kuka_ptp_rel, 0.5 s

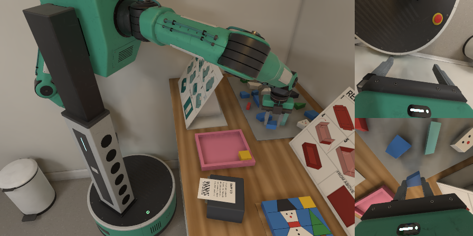R joints 86 107 -119 99 -94 58 -25, 271 -700 927, -1 0 -100, 30 -95 0, 38. L joints -27 15 -26 67 1 -37 69, 85 241 467, -1 0 -100, -64 76 0, 110. Torso joints 781. Base. Camera -564 -813 1593, 63 45 -63, 55 -83 -5

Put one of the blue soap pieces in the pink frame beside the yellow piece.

R: PTP_REL {A1 -2.35, A2 10.42, A3 1.30, A4 9.44, A5 -4.25, A6 0.05, A7 -8.70}
R: GRIP(32.5)
L: PTP_REL {A1 -0.04, A2 0.02, A3 0.01, A4 0.08, A5 0.00, A6 -0.01, A7 0.00}
